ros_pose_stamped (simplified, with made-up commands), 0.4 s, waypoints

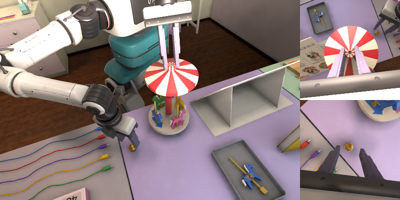R 343 -373 73, 3 13 -99, 95 29 7, 56. L 368 -159 303, 32 -25 -92, -62 -79 0, 25. Base. Camera 643 -498 629, -51 43 -75, 72 69 -9
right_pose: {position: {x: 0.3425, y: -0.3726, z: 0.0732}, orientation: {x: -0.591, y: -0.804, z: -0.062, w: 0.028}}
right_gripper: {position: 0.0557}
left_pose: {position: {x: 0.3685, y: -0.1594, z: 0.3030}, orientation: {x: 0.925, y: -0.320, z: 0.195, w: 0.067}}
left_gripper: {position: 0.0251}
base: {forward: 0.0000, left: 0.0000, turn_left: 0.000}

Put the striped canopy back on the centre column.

right_pose: {position: {x: 0.3423, y: -0.3711, z: 0.0566}, orientation: {x: -0.386, y: -0.923, z: -0.009, w: 0.002}}
left_pose: {position: {x: 0.3647, y: -0.1711, z: 0.2884}, orientation: {x: 0.925, y: -0.319, z: 0.197, w: 0.071}}
left_gripper: {position: 0.0003}
base: {forward: -0.0004, left: -0.0001, turn_left: 0.000}
